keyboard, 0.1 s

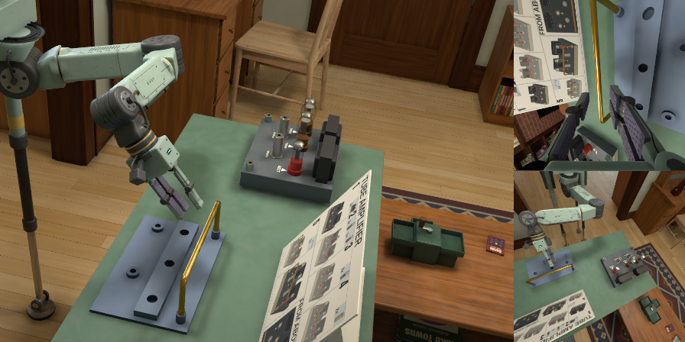R -57 790 1045, 61 78 -11, -75 62 22, 34. Base. Camera 960, 6 55 83, 99 -11 0

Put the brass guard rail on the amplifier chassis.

> d1 f3 s8 k1 q1
